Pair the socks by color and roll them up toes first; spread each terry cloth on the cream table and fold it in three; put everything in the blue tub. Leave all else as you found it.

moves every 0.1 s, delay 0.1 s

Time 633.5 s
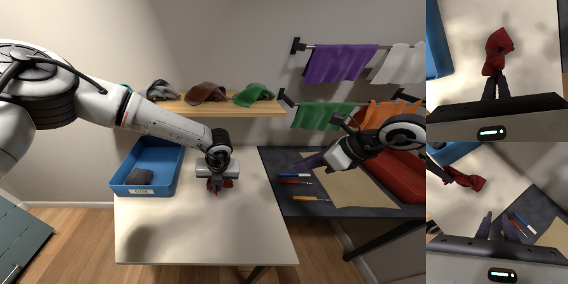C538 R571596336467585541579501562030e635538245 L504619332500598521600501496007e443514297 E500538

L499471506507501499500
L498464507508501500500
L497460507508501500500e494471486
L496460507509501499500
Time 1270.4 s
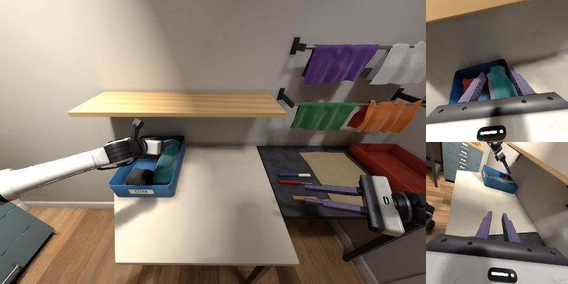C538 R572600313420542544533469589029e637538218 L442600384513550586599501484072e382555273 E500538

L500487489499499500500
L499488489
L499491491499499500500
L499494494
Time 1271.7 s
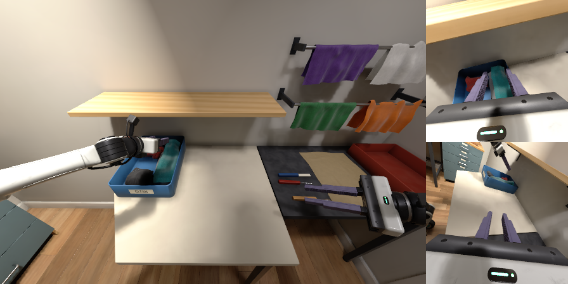C538 R572600313420542544533469589029e637538218 L442596380513551585599501485043e379554271 E500538

L502513513502503500500
L502514513502503500500e506504506
L502513514
L502512514501502499500
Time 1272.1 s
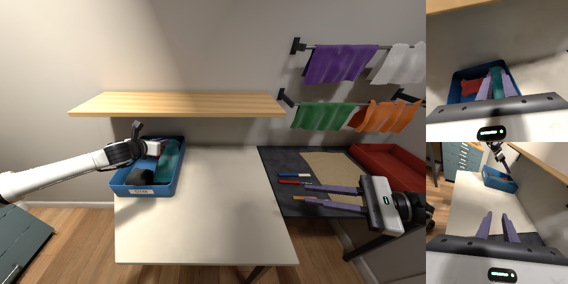C538 R572600313421542544533469589029e637538218 L443603386517548586598500481024e382557273 E500538

L502512514502503499500
L501511515502502500500
L501511515502501500500
L501510516503501499500
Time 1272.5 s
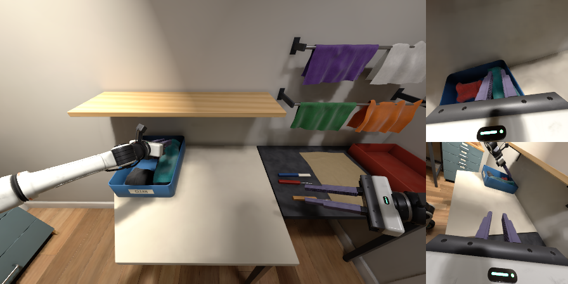C538 R572600313421542544533469589029e638538218 L444608392520546587597500477024e386560276 E500538

L501510515502502499500e511515504
L501508512502501500500
L500506509
L500503505501501500500
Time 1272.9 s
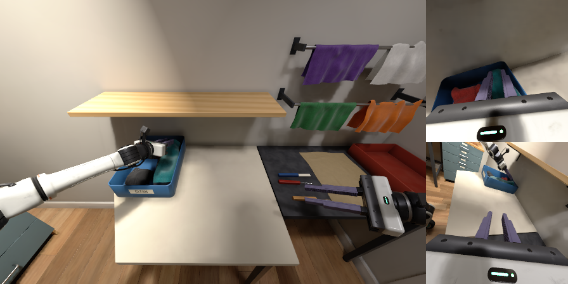C538 R572600313421542544533469589029e637538217 L444612399522543588597500475024e390565278 E500538

hold
hold
hold
hold
L500501500
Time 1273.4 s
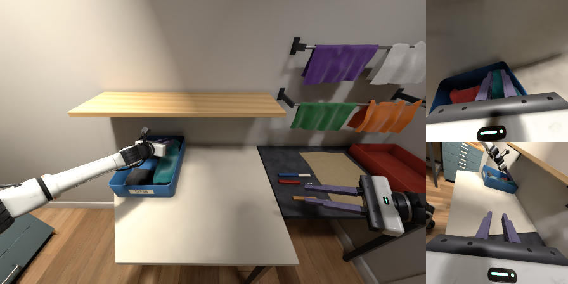C538 R572600313420542544533469589029e637538218 L444613400523542588597500475024e391566278 E500538

L500502500e502507498
L501503500e503509498
L501505500e503508499
L501505501e503507499
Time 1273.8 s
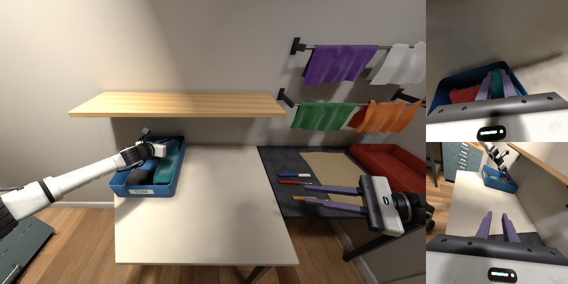C538 R572600313420542544533469589029e637538218 L444614400523542588597500475024e392568277 E500538

L500505500e502507498
L499505500e502507498
L499505500e503507498
L500506500e503507498
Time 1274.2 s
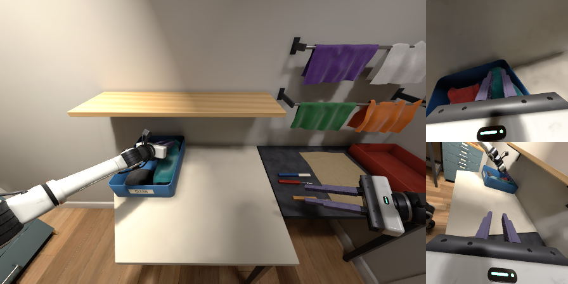C538 R572600313420542544533469589029e637538218 L444616400523542588597500475024e393571277 E500538

L501505501e503506499
L501505500e504508499
L500504500500499500500
L499506500
